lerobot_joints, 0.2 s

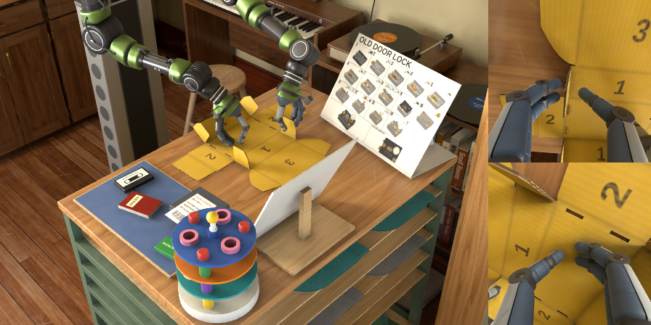R joints -20 2 80 8 -29 161, 556 -48 22, 25 2 -97, -83 -52 -22, 15, tips 0 -17 145, 12 16 146, -12 15 145. L joints -5 34 43 41 -76 85, 645 106 51, 0 0 -100, 2 -100 0, 26, tips 0 22 146, 12 -21 147, -12 -21 147. Torso joints 788. Base. Camera 1784 -1126 1160, -59 54 -60, 69 72 -4
{"right_j1.pos": -20.3, "right_j2.pos": 1.9, "right_j3.pos": 80.2, "right_j4.pos": 8.3, "right_j5.pos": -29.2, "right_j6.pos": 161.3, "right_grip.pos": 12, "right_thumb_x.pos": 0.0, "right_thumb_y.pos": -16.9, "right_thumb_z.pos": 145.4, "right_index_x.pos": 11.5, "right_index_y.pos": 16.0, "right_index_z.pos": 146.2, "right_middle_x.pos": -11.5, "right_middle_y.pos": 14.6, "right_middle_z.pos": 145.5, "left_j1.pos": -4.5, "left_j2.pos": 33.9, "left_j3.pos": 42.7, "left_j4.pos": 41.0, "left_j5.pos": -76.1, "left_j6.pos": 85.3, "left_grip.pos": 21, "left_thumb_x.pos": 0.0, "left_thumb_y.pos": 21.9, "left_thumb_z.pos": 145.7, "left_index_x.pos": 11.5, "left_index_y.pos": -20.9, "left_index_z.pos": 147.0, "left_middle_x.pos": -11.5, "left_middle_y.pos": -21.5, "left_middle_z.pos": 146.6, "t1.pos": 788.4, "forward.pos": 0.0, "left.pos": 0.0, "turn_left.pos": 0.0}

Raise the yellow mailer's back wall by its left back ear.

{"right_j1.pos": -20.6, "right_j2.pos": 1.9, "right_j3.pos": 78.1, "right_j4.pos": 7.8, "right_j5.pos": -27.6, "right_j6.pos": 161.5, "right_grip.pos": 24, "right_thumb_x.pos": 0.0, "right_thumb_y.pos": -17.0, "right_thumb_z.pos": 145.3, "right_index_x.pos": 11.5, "right_index_y.pos": 16.1, "right_index_z.pos": 146.2, "right_middle_x.pos": -11.5, "right_middle_y.pos": 43.7, "right_middle_z.pos": 152.4, "left_j1.pos": -4.5, "left_j2.pos": 34.2, "left_j3.pos": 42.2, "left_j4.pos": 41.1, "left_j5.pos": -76.0, "left_j6.pos": 85.2, "left_grip.pos": 13, "left_thumb_x.pos": 0.0, "left_thumb_y.pos": 16.4, "left_thumb_z.pos": 145.7, "left_index_x.pos": 11.5, "left_index_y.pos": -15.4, "left_index_z.pos": 147.0, "left_middle_x.pos": -11.5, "left_middle_y.pos": -17.0, "left_middle_z.pos": 146.6, "t1.pos": 787.5, "forward.pos": -0.1, "left.pos": -0.1, "turn_left.pos": 0.0}
